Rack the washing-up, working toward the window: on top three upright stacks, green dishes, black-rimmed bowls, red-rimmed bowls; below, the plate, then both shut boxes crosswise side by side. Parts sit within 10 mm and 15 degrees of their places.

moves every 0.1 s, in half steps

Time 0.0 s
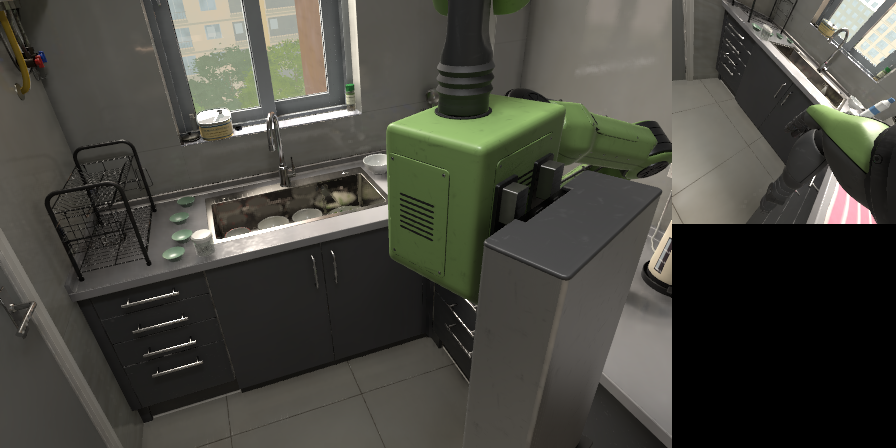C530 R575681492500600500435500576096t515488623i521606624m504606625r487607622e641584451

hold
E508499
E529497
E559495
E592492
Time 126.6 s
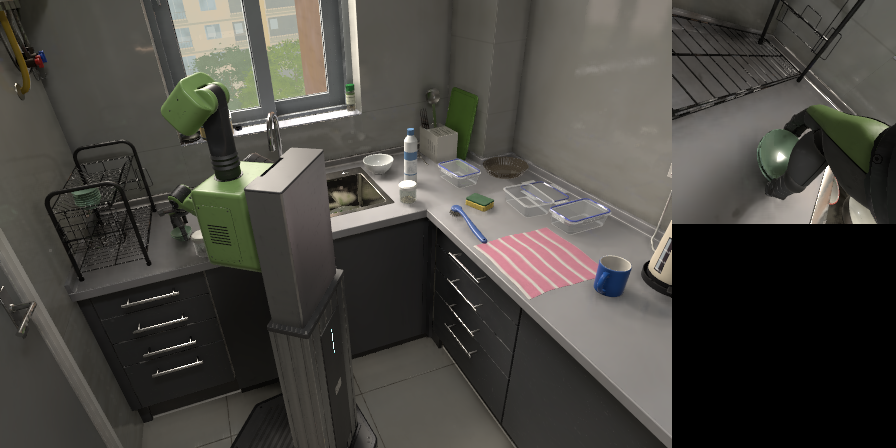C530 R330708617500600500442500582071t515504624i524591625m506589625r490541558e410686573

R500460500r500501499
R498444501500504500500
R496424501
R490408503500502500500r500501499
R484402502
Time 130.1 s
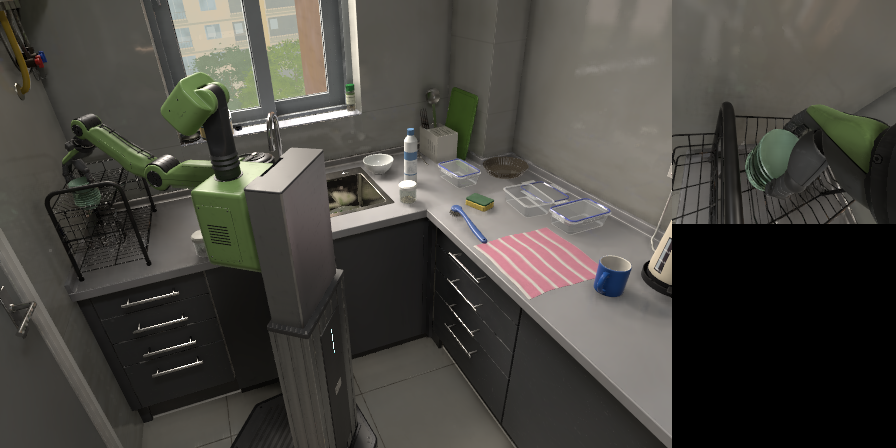C530 R274636586501600497407502536071t515504624i524591625m506589625r490543556e358621560

R502518499t503522499i498486500
R502510499
hold
hold
hold
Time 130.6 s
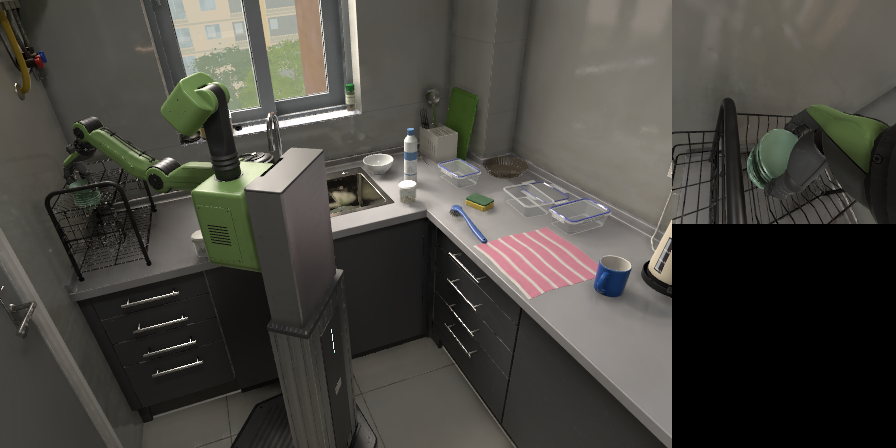C530 R274638586501600497407501536071t516504625i524591625m506589625r490543556e358624560

Rt501518499i499489500m500493499
Rt500507500i500496500m500497500
R500502500t500499500i500501500m500501500
Rt500498500i500502500m500502500
Rt500497500i500503500m500503500
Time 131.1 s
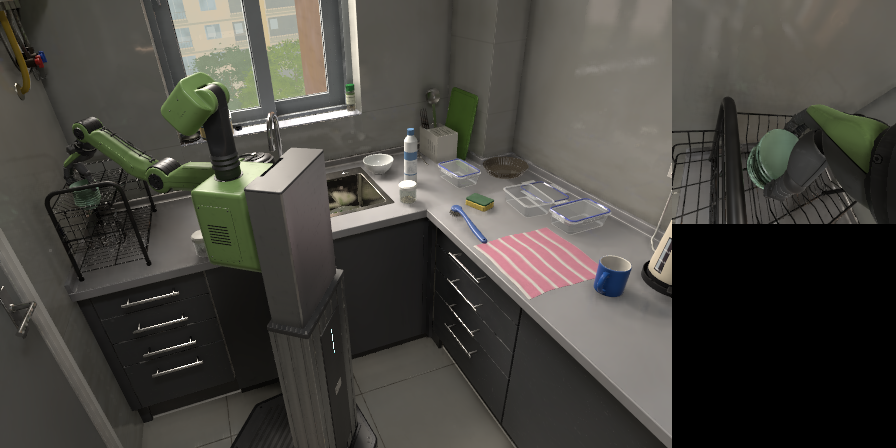C530 R274638586501600497407502536076t516501624i524593625m506591625r490543556e358624560

Rt500497500i500504500m500504500
Rt500490500i500510500m500512500r500499504
Rt499491500i500507500r500498506
Rm500506500r500498507
Rr500499505
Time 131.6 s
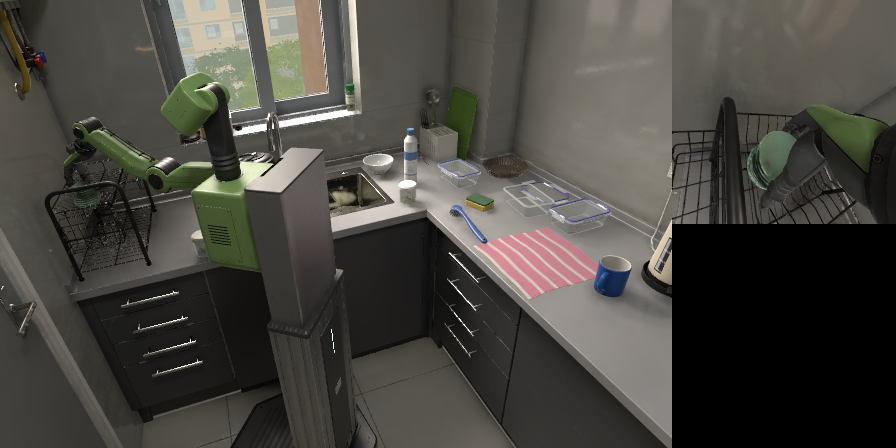C530 R274638586501600497407502536096t515491624i524602625m506603625r490540563e358623560

Rr500500504
Rr500500502
hold
R499492498r500500501
R499480498500502500500
R500462500
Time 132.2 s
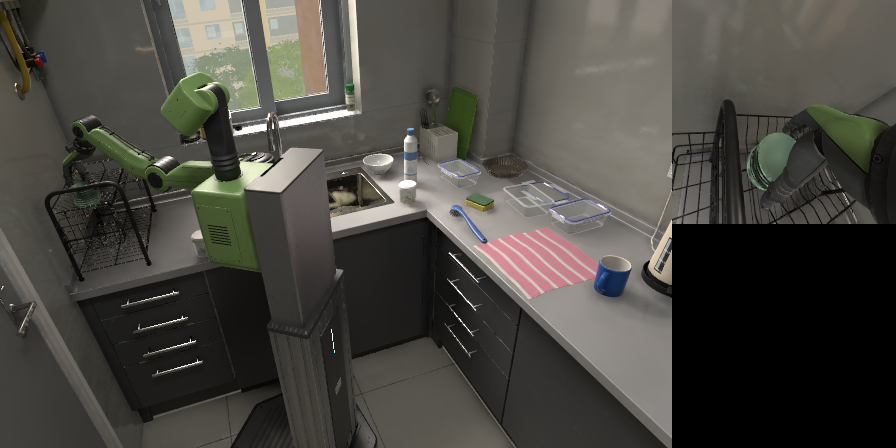C530 R274636586501600497407502536096t515491624i524602625m506602625r490540566e358622560

R500450500
R500452500500500500500
R500464500
R500480500
hold
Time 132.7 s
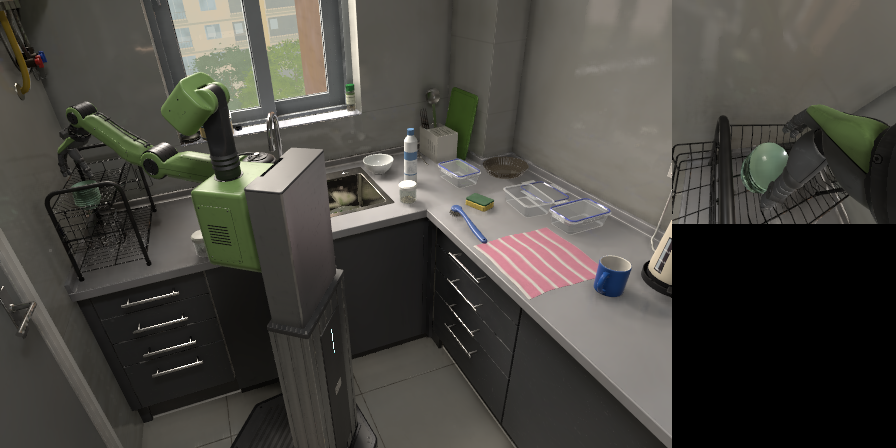C530 R274626586501600497407502537096t515491624i524602625m506602625r490540566e358611560

hold
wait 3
Ri499501500r500499504
Rt500498500i498502500m499502500r499499521
Rt500497499i497503499m498503500r498523548
Rm498503500r497558549
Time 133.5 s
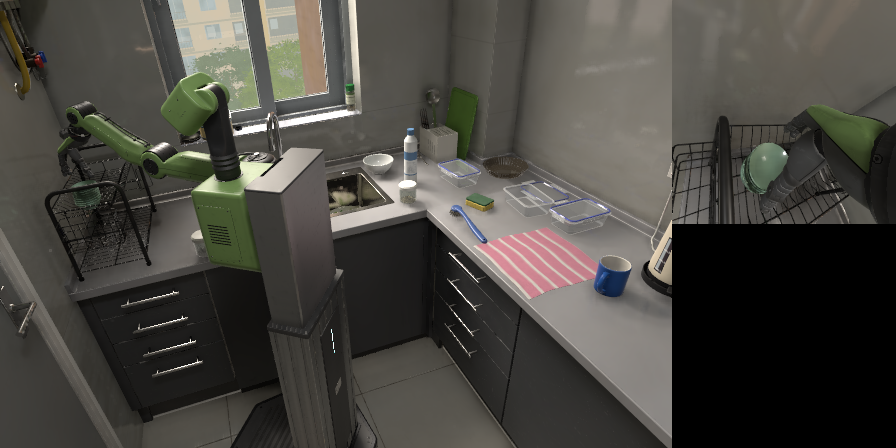C530 R274626586501600497407502537096t515489623i521604625m505605625r489550606e358611560

Rm499502500r499559529
Rr500540506
Rr500517498
Rr500508499
R503500505500502500500t500508501i500495500m500493500r500493499
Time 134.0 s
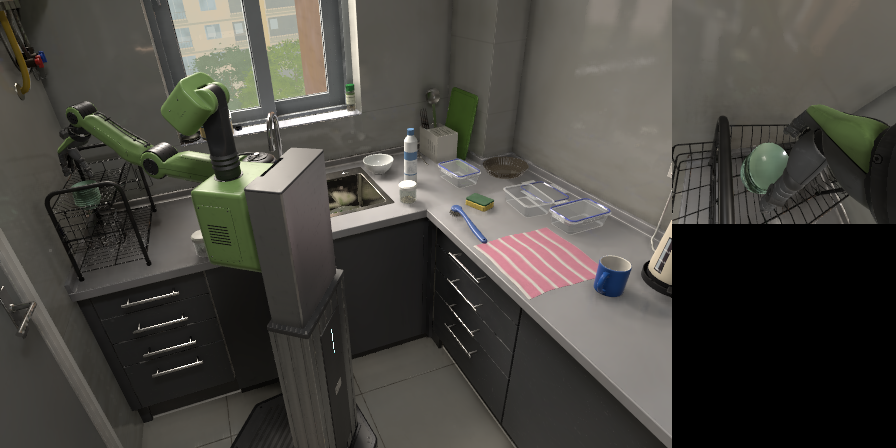C530 R274626586501600497407502537096t515488623i521601626m504606625r488605622e358611560

R513500517501504502500t500516501i500491500m500488500r500488500
R526500537501508502500t500515501m500488500r500489500
R542504557501512502500t499512500i501496498m500488500r500488500
R556510572500516500500t499513500i500493499m500488500r500488500
R566518576502520499500t500513500i500490500m500488500r500489500
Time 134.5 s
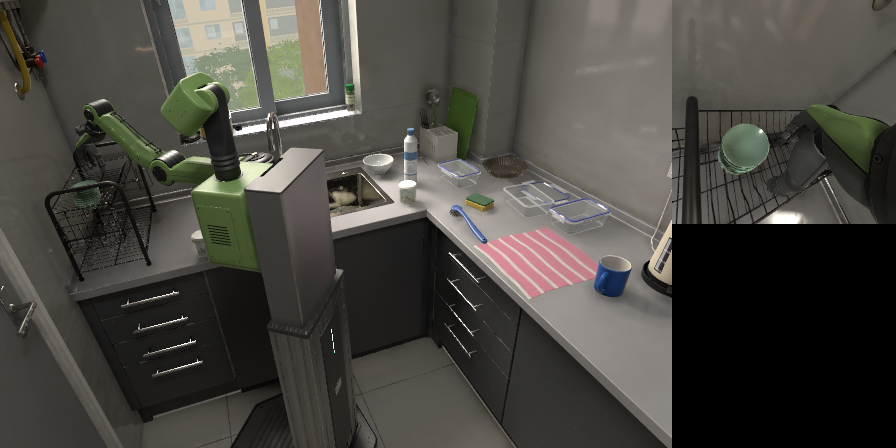C530 R284627599499600498411500547060t515511624i521587626m504585625r488584622e361620567

R571524574502522499500t500512500i500488500m500488500r500488500
R575532571499524498500t500509500i500489500m500488500r500488500
R578536566499526496500t500509500i500488500m500488500r500488500
R578542562498526494500t500508500i500488500m500495500r500495500
R577546558496528491500t500503500i500494500m500495500r500496500
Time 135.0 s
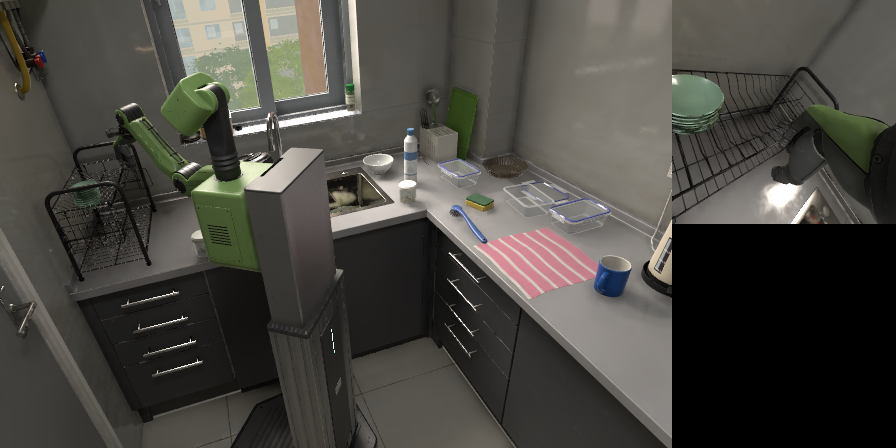C530 R304637617501600497425503566028t515526625i521568626m504570625r488569622e369636578

R577552556495528489500m500499500
R576556554494528487500t501505499i500497499m500497499
R576560552494530487500t500502500i500498500m500498500
R573562551494530487500t500506498i500496499m500498499
R571566548496528486500t500499500i500500501m500499500
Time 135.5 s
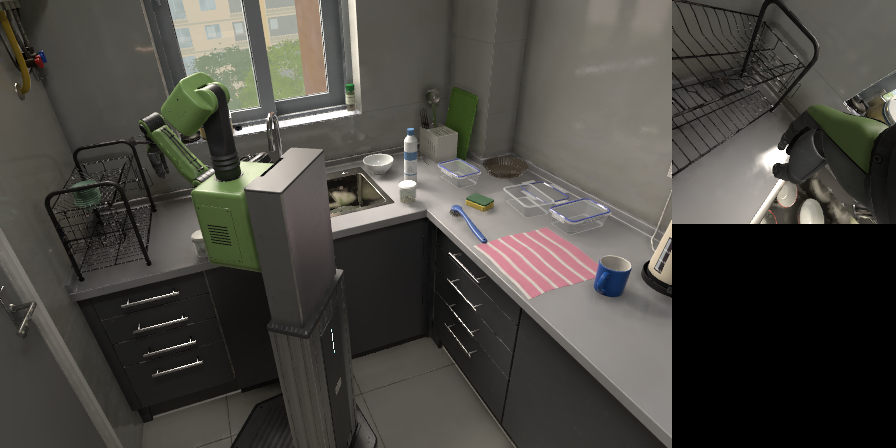C530 R324652631511599490446514583020t515530623i521565625m504566625r488567622e381647587

R570566546496528486500i500501500
R570568546499528488500i500501500
R570570546501530489500
R569572544502532491500
R569570542504532493500
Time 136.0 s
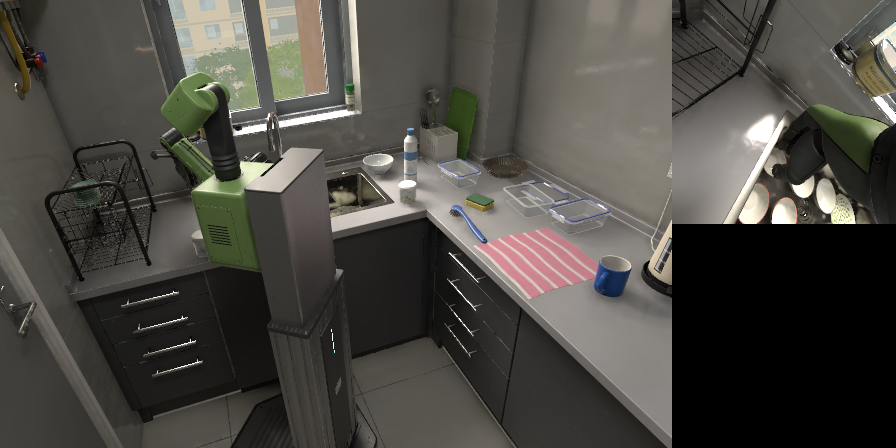C530 R343671643517598486473518595023t515528624i521566625m504566625r488567622e394656593

R570570539507534494500
R572568537507536496500
R571566535507536496500
R568566532510534497500
R568564530512534499500
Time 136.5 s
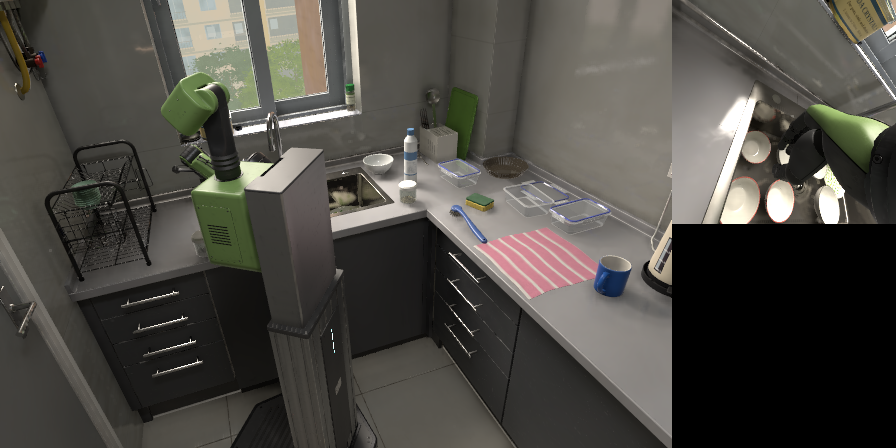C530 R361689652516598488506511599023t515528624i521566625m504566625r488567622e410665597

R567562528513536501500
R565562526513536501500
R565564526513534501500
R567564526513534501500
R569566527513534503500
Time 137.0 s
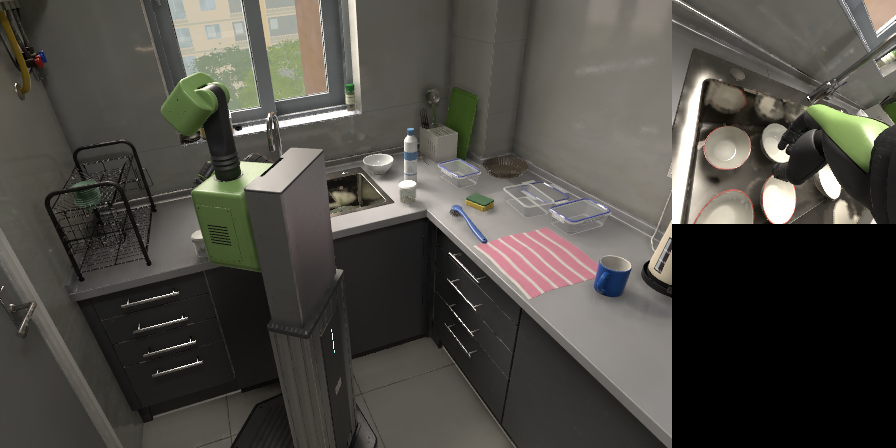C530 R379706660511599495537500593023t515528624i521566625m504566625r488567622e424670597

R569570527514534505500
R569576527514530505500
R567578526514524505500
R561580525512516505500
R552580524510504506500
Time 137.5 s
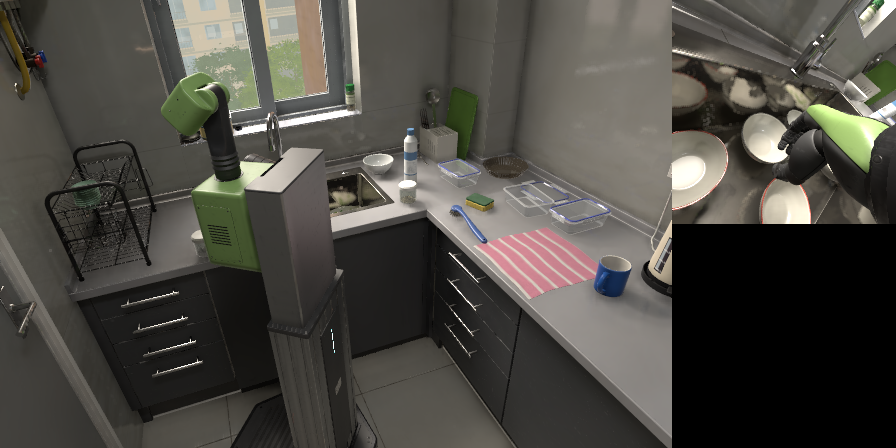C530 R396727668507600504557493582023t515528624i521566625m504566625r488567622e434673596

R538570519507494504500
R524550512505490503500
R512530507502490501500
R503514503
hold
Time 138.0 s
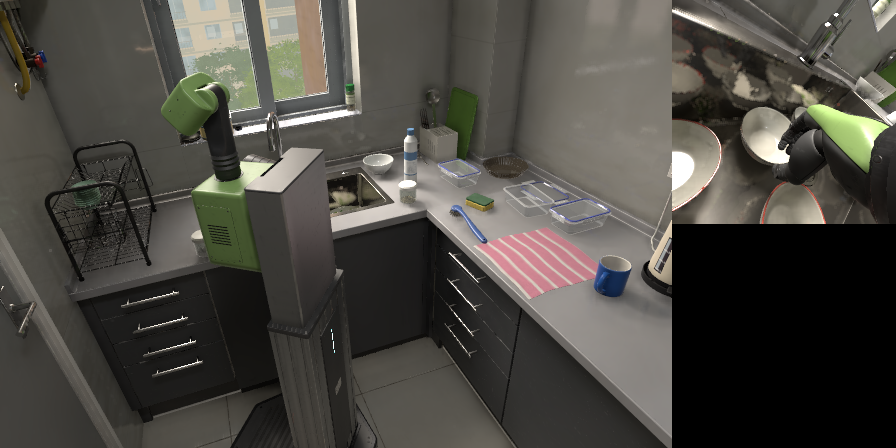C530 R400737670504600507551491585023t515528624i521566625m504566625r488567622e438675594

hold
R499498498
hold
hold
R500506500500496500500
R498514501500490500500
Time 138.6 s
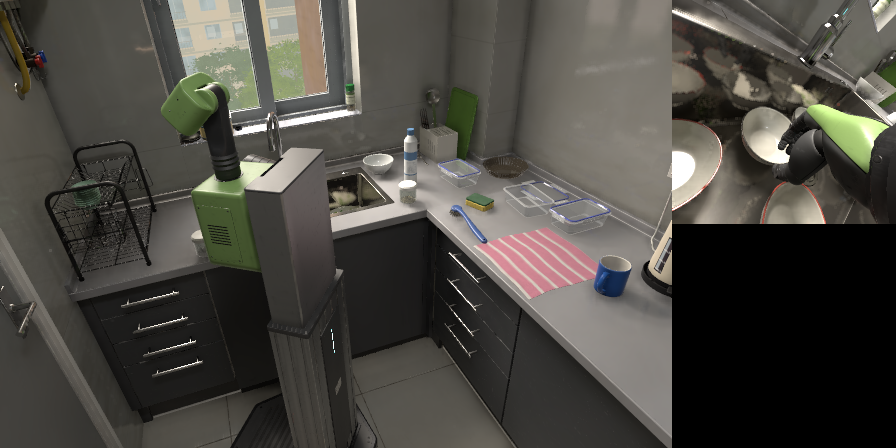C530 R400738670504600508550491586023t515528624i521566625m504566625r488567622e438675594

R499528502500480500500
R501536504500474500500
R502538506500474500500
R502534506500478500500
R501526504500484500500
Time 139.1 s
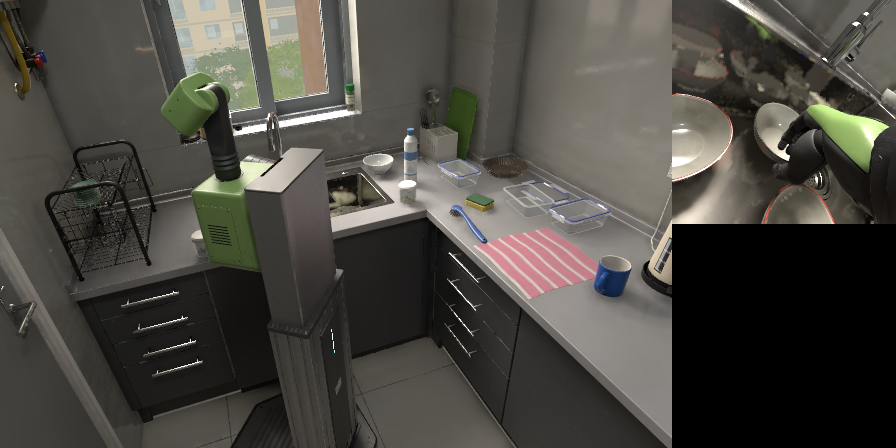C530 R400746672503600508532491594023t515528624i521566625m504566625r488567622e440677592

R501516504500490500500
R501508502
hold
hold
hold
Rt500504500i500496500m500496500r500495500
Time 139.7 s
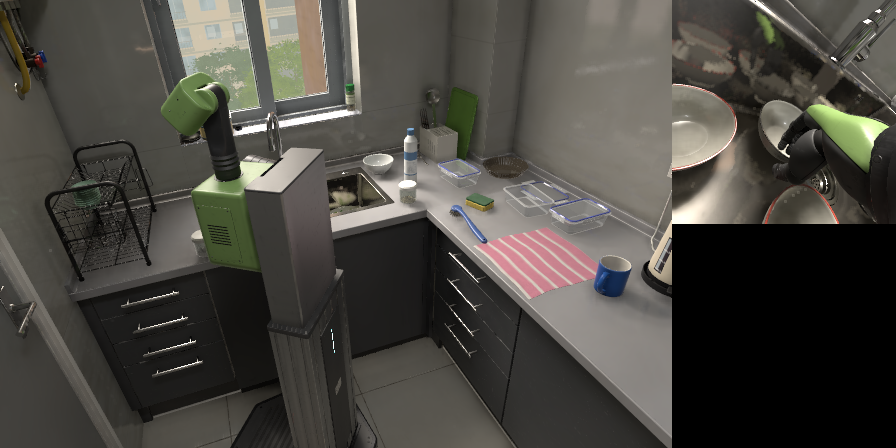C530 R400749672503600508528491596023t515528624i521566625m504566625r488567622e440678592

hold
Rt500504500i500495500m500496500r500494500
Rt500503500i500495500m500496500r500494500
Rt500503500i500495500m500496500r500499500
Rt500503500i500495500m500495500r500501499
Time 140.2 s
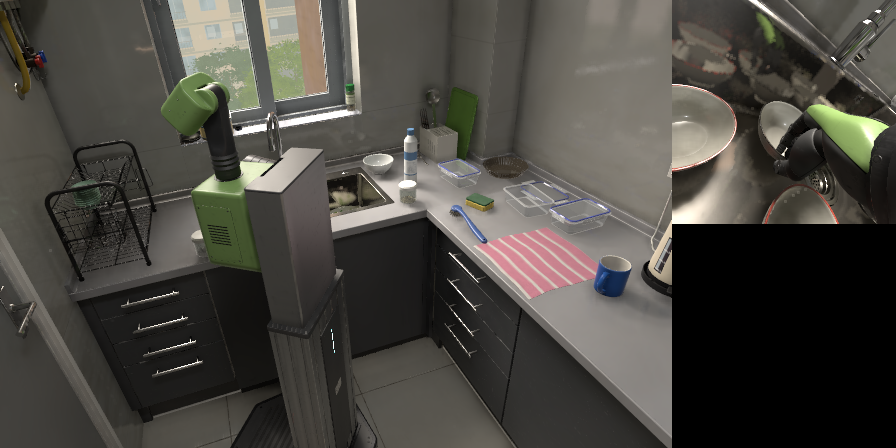C530 R401749672503600508528491596009t515534624i521558625m504559625r488560622e440677592

Rt500503500i500495500m500495500
Rt500504500i500498500m500495500
Ri500501500m500501500
Rt499504500
Rt500507498i500494498m500497499
Rt502522490i499485494m500491496r500498499
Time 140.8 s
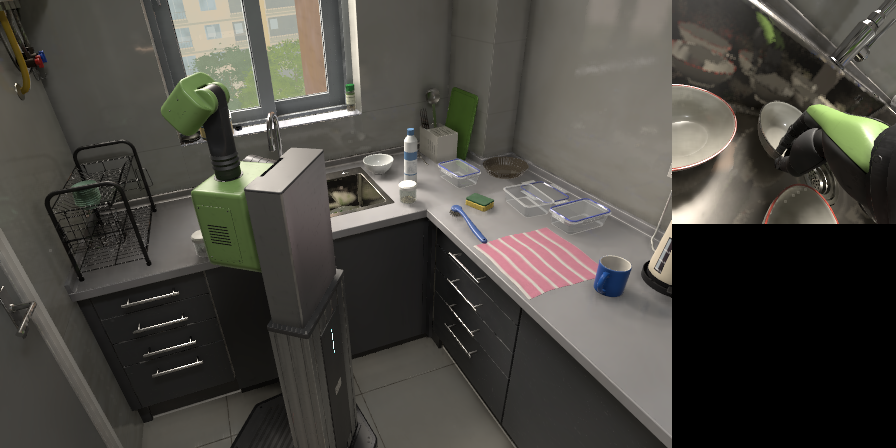C530 R400749672503600508528491596003t515539624i521556625m504557625r488562621e440678592

Rt505534480i498477489m500487494r500496499
Rt506537478i498477489m501487494r500496499
Rr500497499
Rr500497499
R498496501500502500500
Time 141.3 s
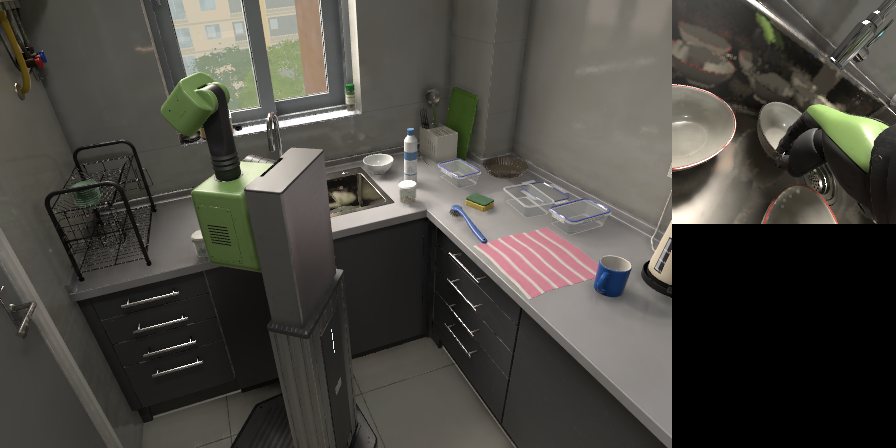C530 R401748672503600509528491596000t516540623i521553625m505554625r488558620e440677592

R496488501500506500500
R492478502500510500500
R490472503500512500500
R488458503500516500500
R485438504500522500500t504535479i498477487
